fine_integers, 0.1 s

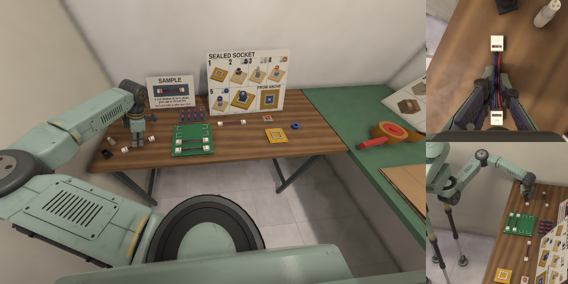R 660 303 804, -15 30 -94, 90 45 0, 8. Base. Camera 230 -7 1324, 60 -6 -79, -9 -100 0
65960,30333,80362,-14924,-24098,-2613,781,0,0,0

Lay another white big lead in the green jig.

65960,30333,81663,-14930,-24098,-2627,0,0,-6,-2
